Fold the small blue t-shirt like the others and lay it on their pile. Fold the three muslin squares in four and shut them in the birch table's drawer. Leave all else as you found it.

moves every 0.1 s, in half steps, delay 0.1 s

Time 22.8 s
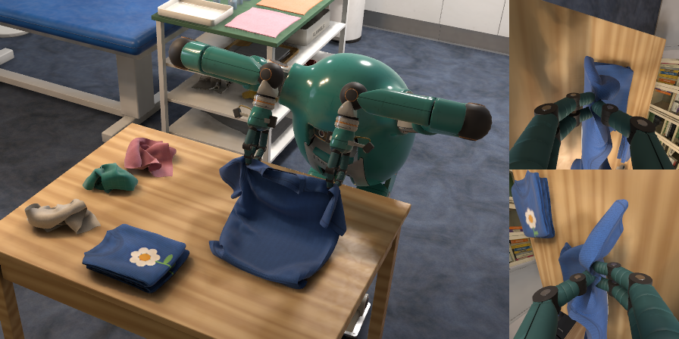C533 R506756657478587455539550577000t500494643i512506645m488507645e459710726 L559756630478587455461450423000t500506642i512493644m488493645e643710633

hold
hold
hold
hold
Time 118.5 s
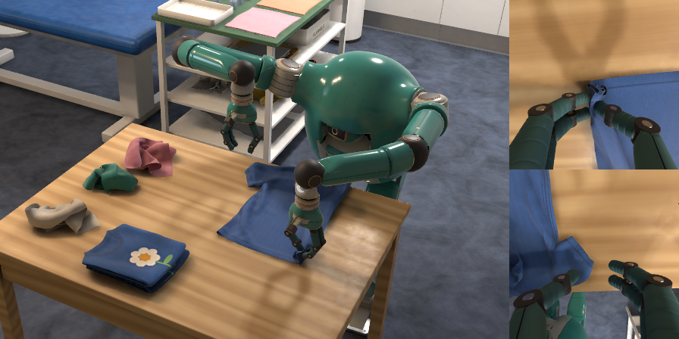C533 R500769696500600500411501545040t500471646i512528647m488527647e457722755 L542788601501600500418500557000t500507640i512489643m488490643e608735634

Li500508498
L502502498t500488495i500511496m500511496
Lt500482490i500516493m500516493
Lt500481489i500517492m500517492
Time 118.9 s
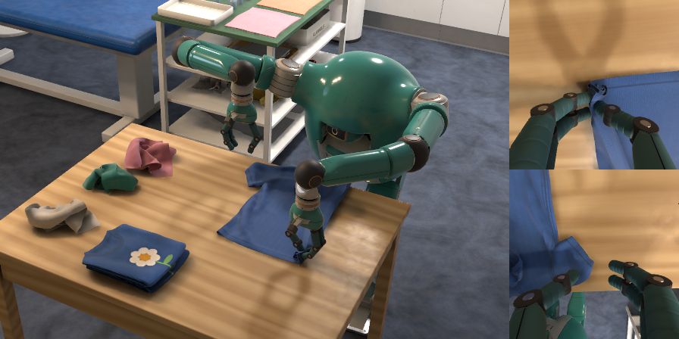C533 R500769696500600500411501545040t500471646i512528647m488527647e457722755 L542788600501600500418500557000t500507641i512490644m488491644e609735634

L500498500t500481489
L502498500i500518492m500518492
Lt500481489
hold
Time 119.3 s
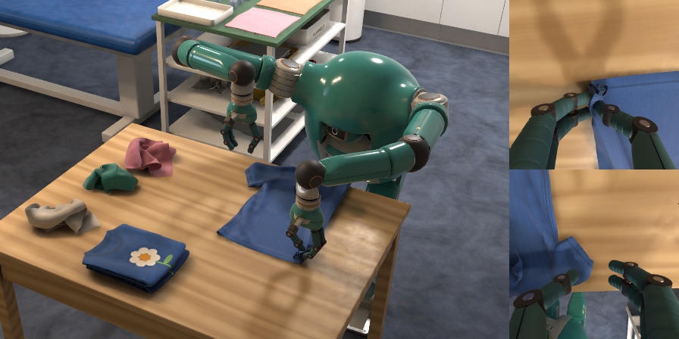C533 R500769696500600500411501545040t500471646i512528647m488527647e457722755 L543788600501600500418500557000t500506642i512490645m488491645e609735634

Lt500480489
Lm500518491
Lt500480488
Li500519491m500519491
Lt500480488
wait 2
L502494500
L502488498
L502482498
L502478500
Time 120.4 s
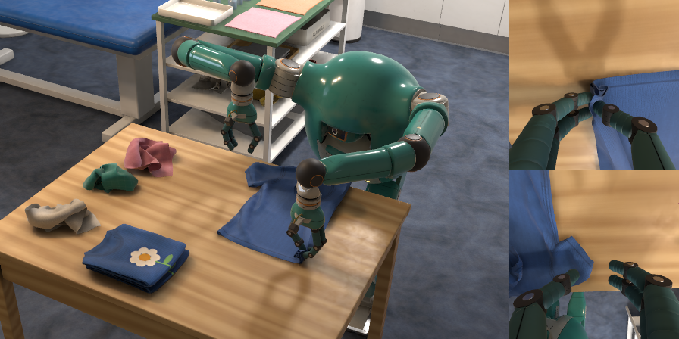C533 R500769696500600500411501545040t500471646i512528647m488527647e457722755 L543786600501600500418500557000t500506642i512490645m488491645e609734634

L502476498500500502500
L502478498
L502482498
L502486500
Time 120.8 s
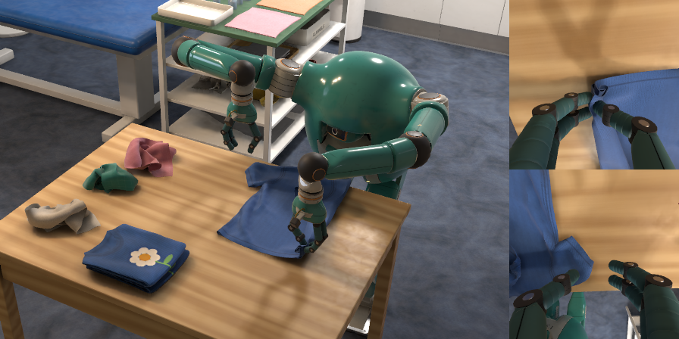C533 R500769696500600500411501545040t500471646i512528647m488527647e457722755 L543782600500600500418500557000t500506642i512490645m488491645e609732634

hold
hold
hold
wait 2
L502502498504500506500
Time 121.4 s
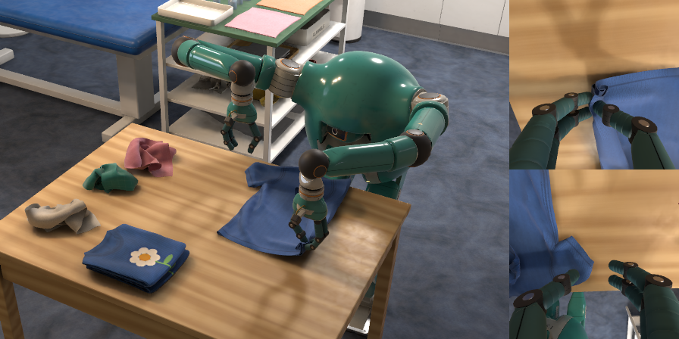C533 R500769696500600500411501545040t500471646i512528647m488527647e457722755 L544780600500600500418500557000t500506642i512490645m488491645e609731634

L506506496507498513500
L509510493512494519500t500479488
L511514493514494525500
L511516493516494529500
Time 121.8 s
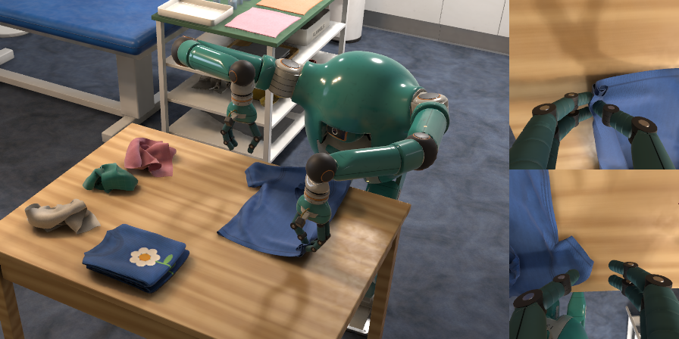C533 R500769696500600500411501545040t500471646i512528647m488527647e457722755 L545782599489599506417487555000t500506642i512491645m488491645e617734631

L511518491516492529500
L511518491516492529500i500519491
L511520491518492527500e549528492
L511522491518492527500t500479487m500519491
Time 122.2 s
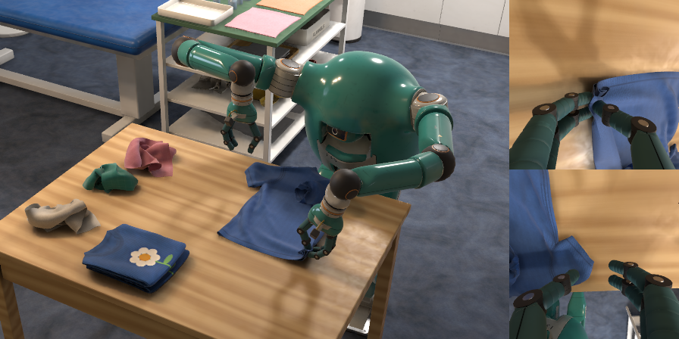C533 R500769696500600500411501545040t500471646i512528647m488527647e457722755 L546786598468593517420464548000t500506642i512491645m488492645e629741628

L511520491516490525500t500480488i500518491m500518491
L508512495511494515500t500482490i500516493m500516493
L504502498t500483491i500514494m500515493
L502498500500500498500t500489495i500510496m500510496
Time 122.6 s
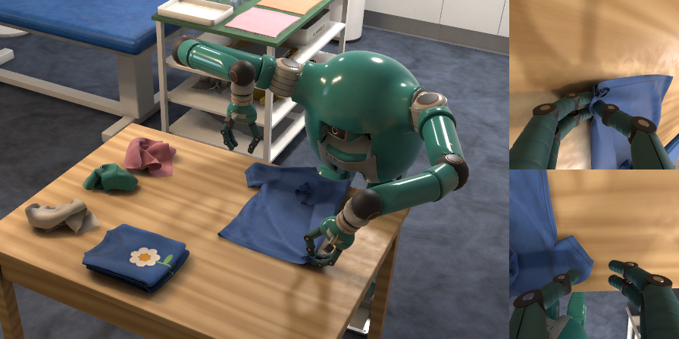C533 R500769696500600500411501545040t500471646i512528647m488527647e457721755 L548789596454586523424449539000t500506642i512491645m488492645e634745627

L502498498t500501500i500500499m500500499
L502496498498500496500t500510502i500494501m500493501
L502498500497500494500t500511503i500493502m500492502
L500498500497500494500t500513503i500490502m500490502
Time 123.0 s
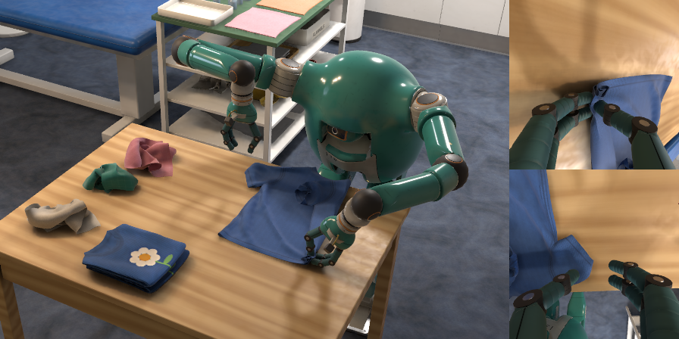C533 R500769696500600500411500545040t500471646i512528647m488527647e457721755 L548788596456587522423451540007t500512644i512488645m488488645e634744627

L502498500497500494500t500507501i500494501m500494501
L504500498493500485500t500505500i500494500m500495500
L508502495486500475500m500497500
L510504495484500471500t500504500i500496500m500495500
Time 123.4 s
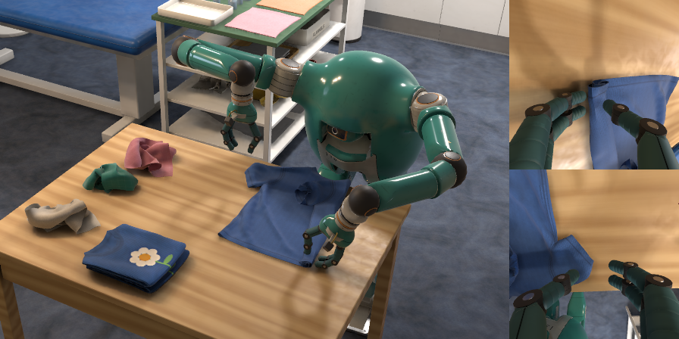C533 R500769696500600500411500545040t500471646i512528647m488527647e457721755 L549788596464591519419459542025t500522646i512480647m488480647e630741628

L513504493485500471500i500496500
L513504493488500477500t500503500m500497500
L512504495491500483500m500498500
L506502497495500490500
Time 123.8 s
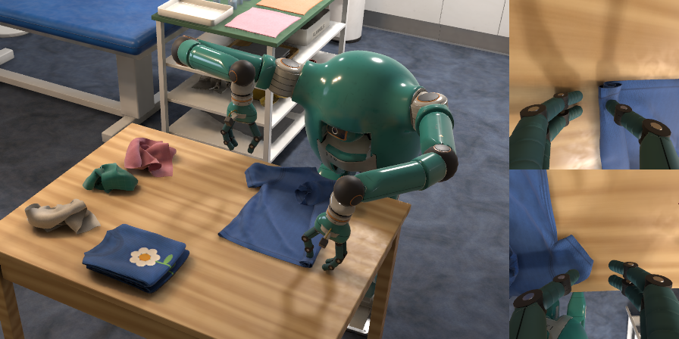C533 R500769696500600500411500545040t500471646i512528647m488527647e457721755 L553789594482598509413480545033t500525646i512476647m488476647e626738629

hold
hold
hold
L504500500
L508502497500500498500
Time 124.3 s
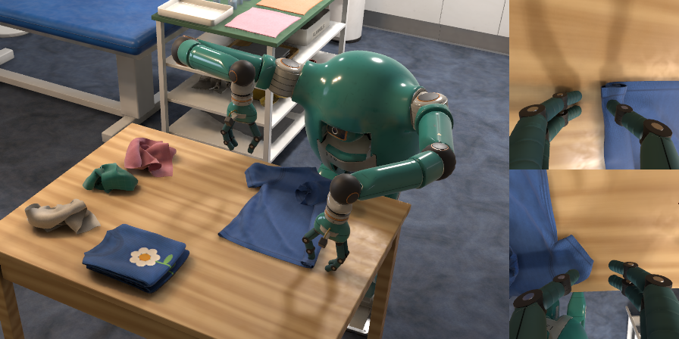C533 R500769696500600500411501545040t500471646i512528647m488527647e457721755 L553789594485598508412483545034t500526646i512475647m488475647e625737629

L512502495498500496500
L511502493498500496500
L513502493498500496500
L515502493498500496500
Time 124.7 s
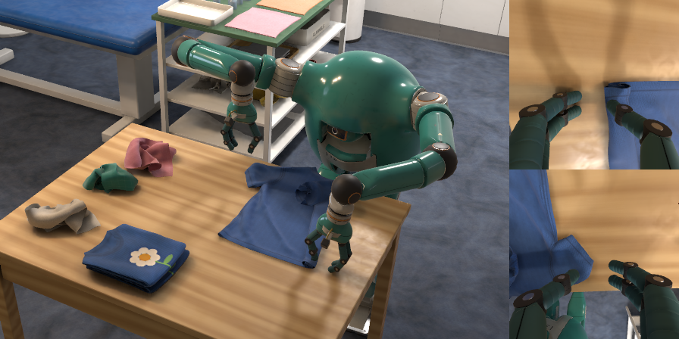C533 R500769696500600500411501545040t500471646i512528647m488527647e457721755 L555790593487599507412485545034t500526646i512475647m488475647e626737629

L517502492498500496500
L515502493497500494500t500501500i500499500m500499500
L509498493497500492500
L504492496495500492500t500502500i500497500m500497500
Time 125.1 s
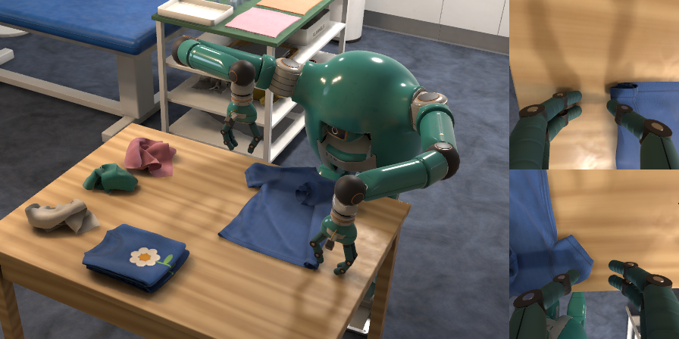C533 R500769696500600500411501545040t500471646i512528647m488527647e457721755 L559790591491599505411489545034t500526646i512475647m488475647e626737629

L500480498493500491500i500498500
L498468500493500489500t500502500i500498500m500498500
L496466500495500490500
L498474498497500494500
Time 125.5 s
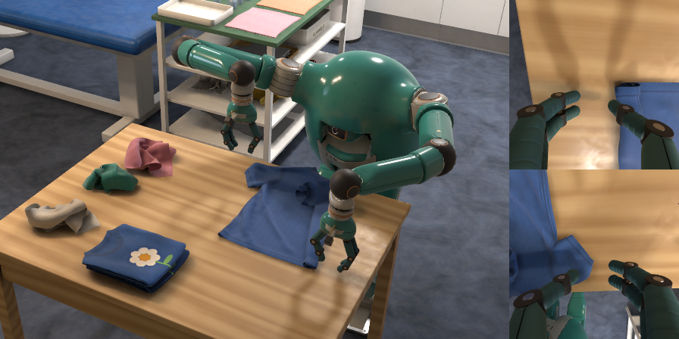C533 R500769696500600500411500545040t500471646i512528647m488527647e457721755 L559785591498600501411498545039t500528646i512473647m488473647e623733630

L500486498500500496500
hold
hold
hold
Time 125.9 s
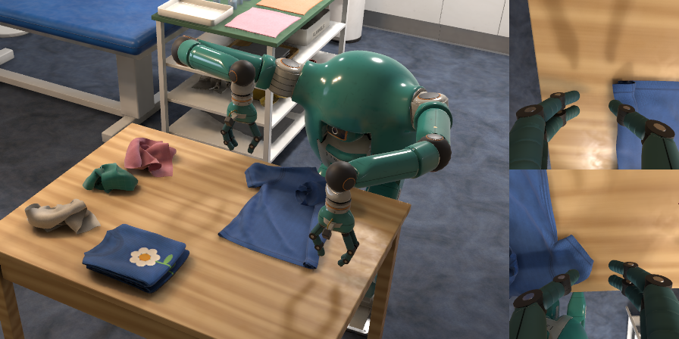C533 R500769696500600500411500545040t500471646i512528647m488527647e457721755 L559782590500600500411500545040t500529646i512472647m488472647e621732630

L487500507497502494500
L469502517495504488500t500499500i500501500
L454502524491508483500
L446502527488510479500m500501500
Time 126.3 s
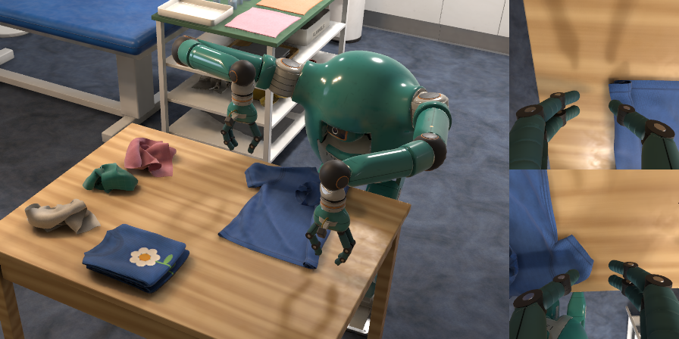C533 R500769696500600500411500545040t500471646i512528647m488527647e457721755 L555783592506600498412506547039t500529646i512473647m488472647e613731633

L450504526490512477500t500499500
L458506522490512477500i500501500
L471508515490510479500t500499500m500501500
L483510509491508483500
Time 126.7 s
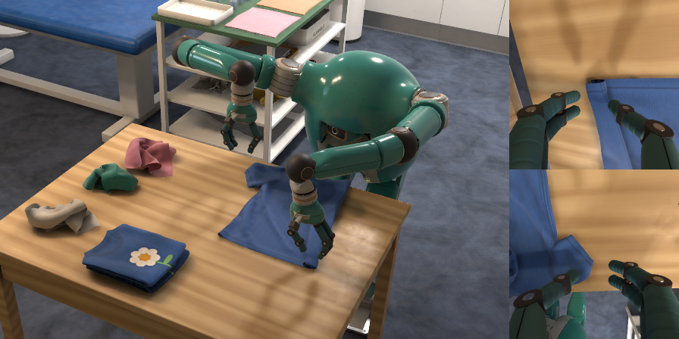C533 R500769696500600500411500545040t500471646i512528647m488527647e457721755 L545784597522597489419524553037t500528646i512473647m488473647e596732641

L492518505495506490500t500499500i500501500m500501500
L496526502
L498526500t500494499i500505499m500505499
L500518500t500496500i500503500m500504500
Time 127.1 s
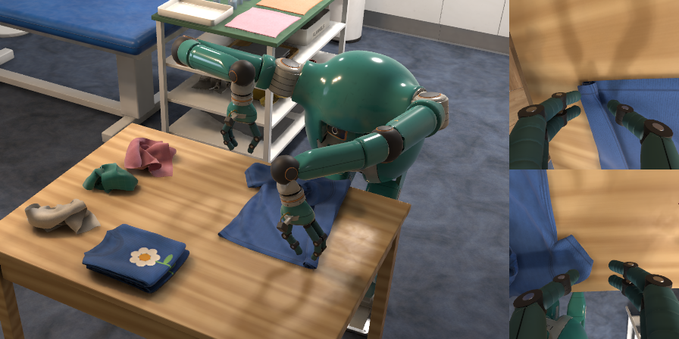C533 R500769696500600500411500545040t500471646i512528647m488527647e457721755 L544787598528595486422531555036t500527646i512474647m488474647e593734642

Lt500494499i500504499m500505499
L504506498t500485495i500512497m500512497
L504506498t500475489i500521493m500520493
L504504498t500474487i500522491m500522491
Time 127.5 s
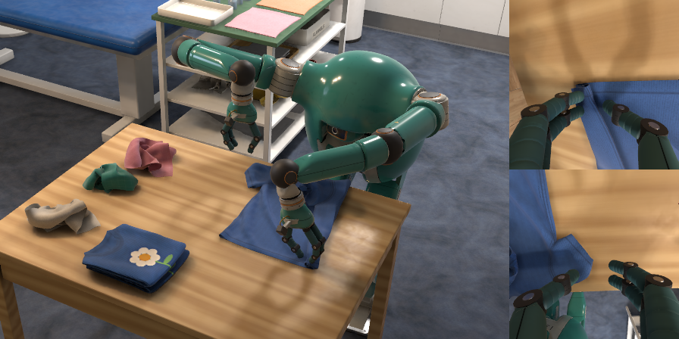C533 R500769696500600500411501545040t500471646i512528647m488527647e457721755 L544790598527595486422531555013t500513642i512484645m488484645e594735641

L504500498t500483491i500517493m500517493
L504500498t500487494i500514495m500513495
Lt500486494m500513495
L502502500i500515494m500514494
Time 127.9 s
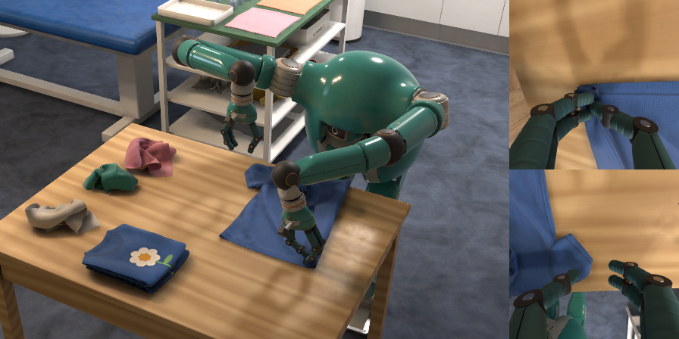C533 R500769696500600500411501545040t500471646i512528647m488527647e457721755 L545790598527595486422531555000t500504639i512492643m488493643e595735641

Lt500484491i500516493m500515493
L502500498i500517493m500516493
L502500498t500483490i500517492
hold
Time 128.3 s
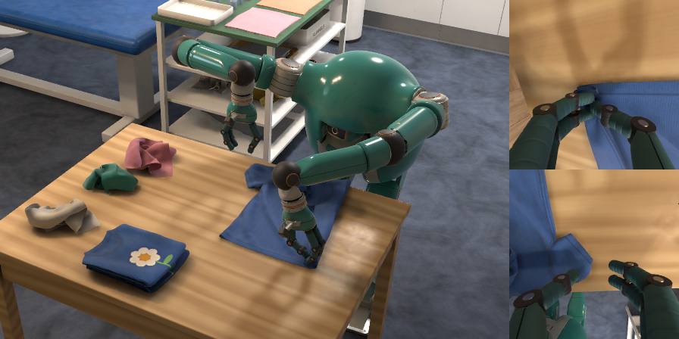C533 R500769696500600500411501545040t500471646i512528647m488527647e457721755 L545790597527595486422531555000t500504640i512492644m488493644e595735641

Li500517492m500516492
hold
Lt500482489
Li500518491m500516492
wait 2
L498494500498498500500
L494486503494496503500
L487480507492494503500m500516492
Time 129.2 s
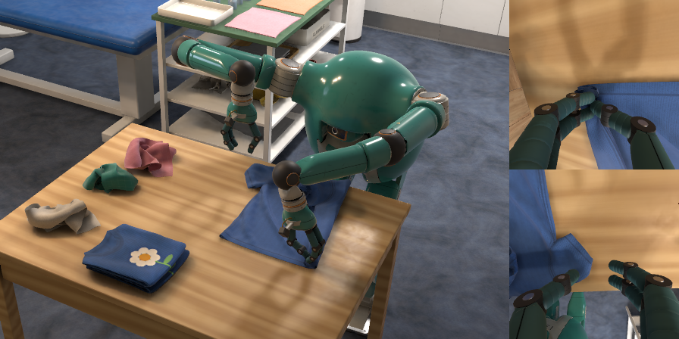C533 R500769696500600500411501545040t500471646i512528647m488527647e457721755 L545789597527595484421531553000t500504641i512493644m488494644e595734641

L483478509490494503500
L481484510490494503500
L479490510490492503500m500516492
L475498512490492503500
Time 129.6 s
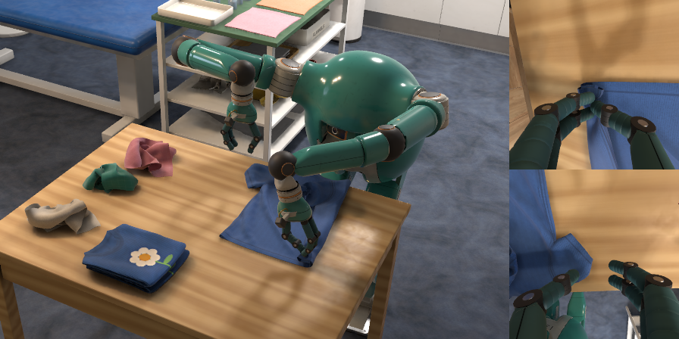C533 R500769696500600500411500545040t500471646i512528647m488527647e457721755 L541785599526594479418533547000t500504641i512493644m488494644e593732642

L473502514490494505500
L473502514490494505500t500481489
L473504514490494503500
L475508512492498503500m500517491
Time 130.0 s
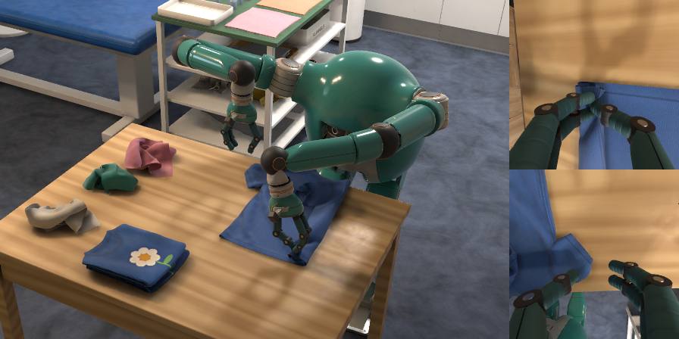C533 R500769696500600500411500545040t500471646i512528647m488527647e457721755 L535786602525593473415534540000t500504641i512493645m488494644e590732645

L477514510494500503500
L483514509494500503500i500519491
L489512507496500502500
L494508503
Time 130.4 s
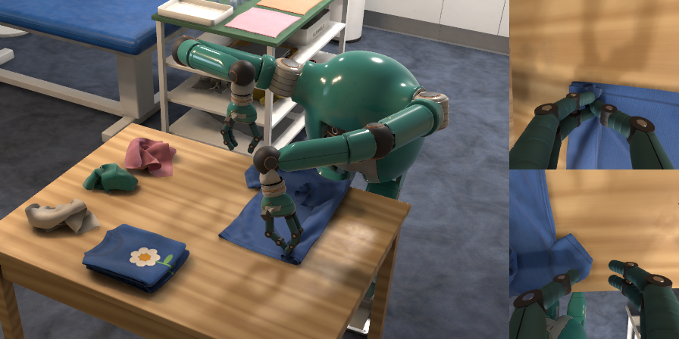C533 R500769696500600500411501545040t500471646i512528647m488527647e457721755 L531788604523592469415534539000t500504641i512493645m488494644e588733646

L498504500t500481488
Li500519490
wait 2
Lt500484491i500516492m500514493
L498500500t500487493i500514493m500512494
Lt500488494i500512494m500511495
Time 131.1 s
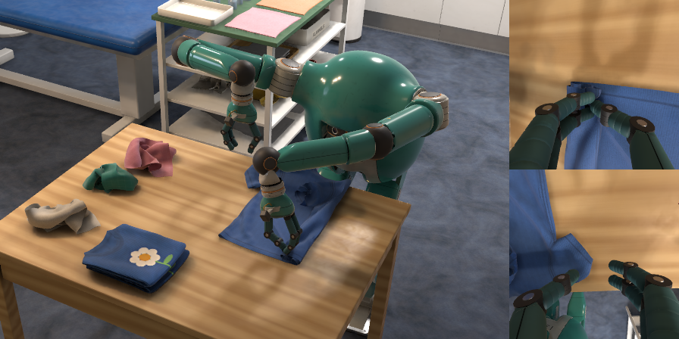C533 R500769696500600500411501545040t500471646i512528647m488527647e457721755 L530789604523592469414534539000t500504641i512493645m488494645e588734646

L496500500t500495498i500506497m500505498
L496498500t500508503i500496501m500495501
Lt500512504i500492502m500491502
L500496502500500502500t500516504i500488502m500488502
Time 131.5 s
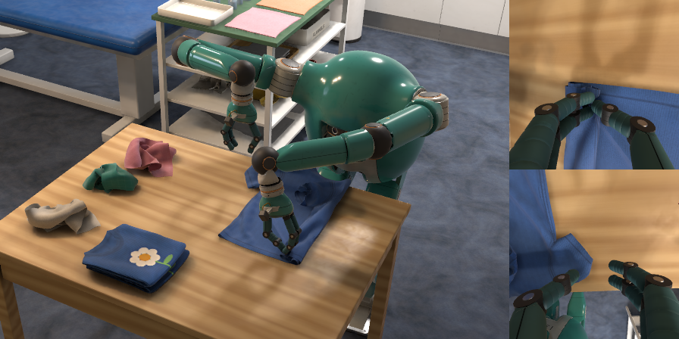C533 R500769696500600500411501545040t500471646i512528647m488527647e457721755 L530788604523592469415534539003t500510644i512490646m488490646e587734647

L500492502503498506500t500510502i500491501m500491501
L500482502507496509500t500506500i500494500m500494500
L500468502509492513500t500504500i500496500m500496500
L502458504509492515500t500504500i500495500m500496500
